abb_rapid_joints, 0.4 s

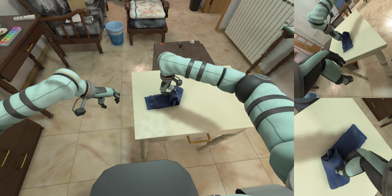R joints 67 40 -64 86 103 -113 4, 496 -188 836, 0 -71 -71, 0 71 -71, 7, tips 16 28 105, 17 49 105, 5 46 106. L joints 47 56 -45 122 88 -73 22, 423 113 897, 0 0 -100, -45 89 0, 40, tips 12 -13 105, 18 -66 106, 3 -66 105. Torso joints 242. Base. Head -6 49. Camera 136 -8 1354, 55 -7 -83, -10 -99 1
T_ROB_R: MoveAbsJ [67.1,40.0,-64.1,85.8,103.1,-112.7,3.9], vmax, fine, tool0;
T_ROB_R: g_MoveTo 7.3;
T_ROB_R: Set_thumb [15.8,27.6,104.9];
T_ROB_R: Set_index [17.2,49.0,105.0];
T_ROB_R: Set_middle [5.4,46.0,105.9];
T_ROB_L: MoveAbsJ [46.8,56.5,-44.6,121.5,87.6,-72.7,22.3], vmax, fine, tool0;
T_ROB_L: g_MoveTo 40.3;
T_ROB_L: Set_thumb [12.5,-12.7,104.6];
T_ROB_L: Set_index [17.9,-65.7,105.5];
T_ROB_L: Set_middle [3.3,-65.6,105.3];
Set_torso [241.6];
Set_base [0.0,0.0,0.0];
Set_head [-5.9,49.0];

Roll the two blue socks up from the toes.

T_ROB_R: MoveAbsJ [67.3,40.5,-64.0,86.0,103.6,-112.9,4.0], vmax, fine, tool0;
T_ROB_R: g_MoveTo 70.4;
T_ROB_R: Set_thumb [12.6,-1.7,103.8];
T_ROB_R: Set_index [17.7,80.2,105.0];
T_ROB_R: Set_middle [3.3,79.3,105.0];
T_ROB_L: MoveAbsJ [46.8,56.5,-44.6,121.4,87.6,-72.7,22.2], vmax, fine, tool0;
T_ROB_L: g_MoveTo 40.2;
T_ROB_L: Set_thumb [12.7,-12.3,104.8];
T_ROB_L: Set_middle [3.1,-65.4,105.5];
Set_base [0.0,-0.1,0.0];
